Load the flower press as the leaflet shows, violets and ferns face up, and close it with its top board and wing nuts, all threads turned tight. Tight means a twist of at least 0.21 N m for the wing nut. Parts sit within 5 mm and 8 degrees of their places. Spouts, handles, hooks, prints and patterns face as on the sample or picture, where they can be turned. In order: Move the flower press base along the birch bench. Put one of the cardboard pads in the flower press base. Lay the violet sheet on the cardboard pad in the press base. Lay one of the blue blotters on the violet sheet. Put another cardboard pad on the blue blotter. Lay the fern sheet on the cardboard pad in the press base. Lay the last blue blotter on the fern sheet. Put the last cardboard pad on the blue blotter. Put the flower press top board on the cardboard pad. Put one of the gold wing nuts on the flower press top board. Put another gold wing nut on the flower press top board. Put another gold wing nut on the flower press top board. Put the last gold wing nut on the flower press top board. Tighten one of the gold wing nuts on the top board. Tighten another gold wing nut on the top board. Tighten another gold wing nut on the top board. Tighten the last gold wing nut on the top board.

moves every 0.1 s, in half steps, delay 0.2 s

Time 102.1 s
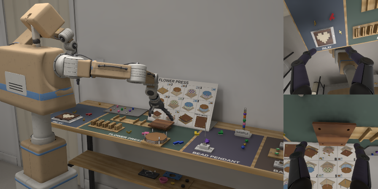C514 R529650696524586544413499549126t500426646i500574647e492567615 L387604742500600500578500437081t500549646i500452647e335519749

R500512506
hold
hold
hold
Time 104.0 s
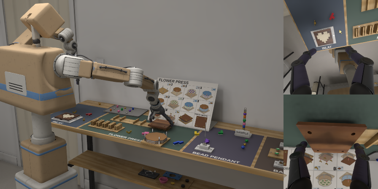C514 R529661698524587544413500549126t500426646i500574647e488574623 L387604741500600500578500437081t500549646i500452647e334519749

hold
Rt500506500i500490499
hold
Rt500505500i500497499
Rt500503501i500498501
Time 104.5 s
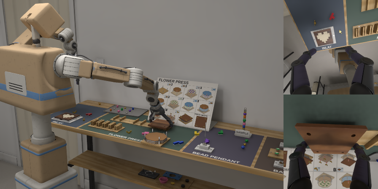C514 R529661698524586544413500549121t500429646i500567647e488574623 L387604741500600500578500437081t500549646i500452647e334519749

Rt500508503i500488504
Rt500512504i500478505
Rt500514503i500477504
Rt500515503i500476504
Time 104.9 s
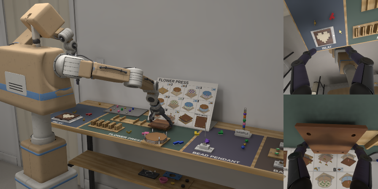C514 R529660698524586544413500549118t500431647i500566647e488574623 L386604741500600500578500437081t500549646i500452647e334519749

Ri500477503
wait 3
R497488497 Lt500487500i500511500
R496474494
R493448480 Lt500489500i500511500
R488428459 Lt500490500i500512500
R482430429 Lt500493499i500511498
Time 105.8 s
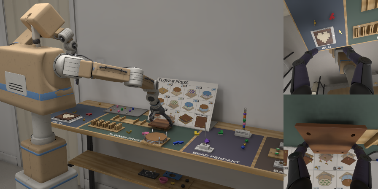C514 R529657697524586544413500549118t500431647i500566647e490571620 L387604741500600500578500437061t500538646i500460647e334519749

R478444402500502500500e515460394 Lt500497500i500504500
R475468381 Lt500492499i500511498
R471486375499502502500 Lt500483496i500524493
R470496373 Lt500501501i500499501
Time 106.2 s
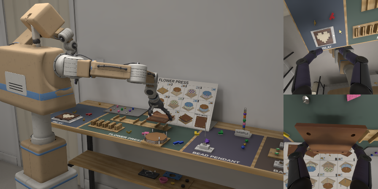C514 R525645678526586544414500550118t500431647i500566647e493563597 L386604741500600500578500437040t500529646i500472646e334519749

R470498377 Lt500507502
R476506396 Li500487503
R480514417
R487520446499502502500 Li500498500
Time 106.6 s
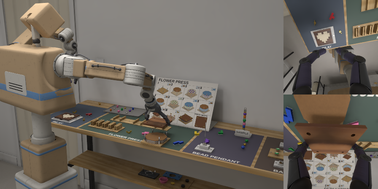C514 R521645655526586543414500551118t500431647i500566647e488561574 L387604741500600500578500437037t500528646i500474646e334519749

R492522471
R495512490500500500500
hold
hold
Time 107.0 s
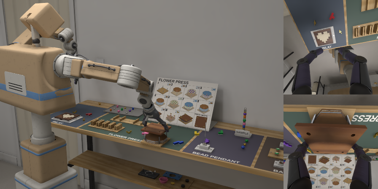C514 R519649646525587543414499552118t500431647i500566647e486561569 L387604741500600500578500437041t500529646i500471647e334519749

hold
hold
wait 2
R496500500
R496504500
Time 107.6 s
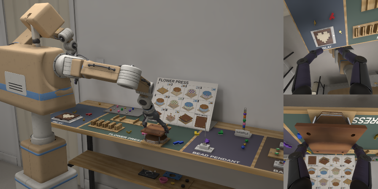C514 R519650645525587543414499551118t500431647i500566647e486561569 L387604741500600500578500437041t500529646i500471647e334519749

R496506500
R497506501
R498508499
R496508499
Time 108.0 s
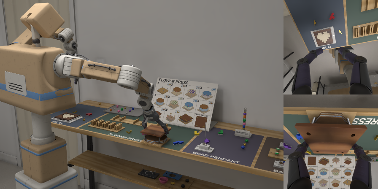C514 R519651646525587543414499551118t500431647i500566647e486562569 L387604741500600500578500437041t500529646i500471647e334519749

R496508499
R498508499
R496508499
R496506500
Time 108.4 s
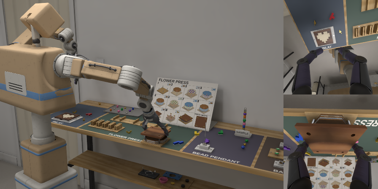C514 R519654646525587543414499551118t500431647i500566647e486563570 L387604741500600500578500437041t500529646i500471647e334519749

R497506501
R498508499
R498508499
R496506499
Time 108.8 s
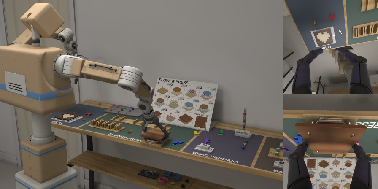C514 R519656646525587543414499551118t500431647i500566647e487564571 L387604741500600500578500437041t500529646i500471647e334519749

R496504499
Ri500476503
hold
hold
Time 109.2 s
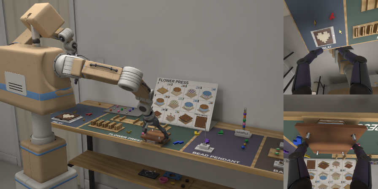C514 R519658646525587543414499551118t500431647i500566647e487564572 L387604741500600500578500437041t500529646i500471647e334519749

Rt500510502i500483503 L497504501500494500500t500492500i500507500
Rt500503501i500495501 L496512505500486500500t500497499i500504499e505502498
Rt500499500i500501500 L494530515500464500500t500487496i500518495e505510504
R496492500t500497500i500504500 L493548525500440500500t500495500i500504500e505528515
R496476500t500496500i500505500 L491562535500414500500i500502501e506546524
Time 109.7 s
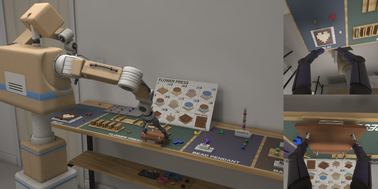C514 R519658646525587543414499551120t500430646i500567647e487564572 L387606742500600500583500443032t500524646i500476646e335520749

R494458500497498501500 L489568545500394500500t500499502i500500503
R482432502492490499500i500502500 L490568550501384498500t500491496i500515495
R464408505484478498500i500501500 L490570550503380499500t500499500i500502500
R435396507468460499500i500501500 L490572550502378501500i500498501
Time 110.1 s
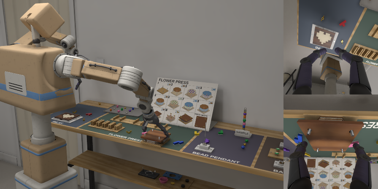C514 R517650646524588542413501549126t500425646i500572647e486562569 L385621752499600499599501516014t500516645i500485646e335531755

R412394507455442500500i500501500e526462559 L490570550502378501500e505542510
R401400507452432503500e535450588 L490566550503384499500e502560511
R399404506450428507500e530424606 L490564548503388499500e499568513
R406418505456434509500e516406603 L489566545501388498500
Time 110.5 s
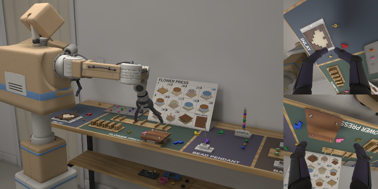C514 R504632647514595528402509519126t500425646i500574647e490554578 L384634761499600500560501580017t500518646i500484646e335543758

R422432502464444510500e501408592 L491568546501388498500
R445458498475462510500e495434562 L491564539502400501500
R471480497486480508500e495466541 L493556529502420501500
R488492498494492504500e498486523 L497540520503446499500
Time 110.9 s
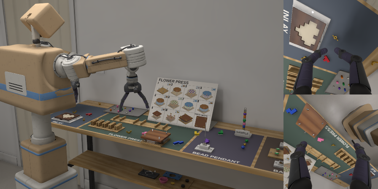C514 R486617647502600504404503474126t500425646i500574647e491538594 L382649771500600499483501599018t500518646i500483646e336557759

R494498498e499496513 L498524510503470499500
L497508503
L496500499501498498500
hold
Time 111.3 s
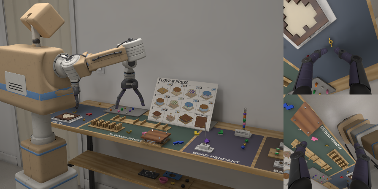C514 R484616647500600500405500468126t500425646i500574647e491536596 L382657775499600500451500587018t500518646i500483646e337562759

hold
L498496499500500500500
hold
hold
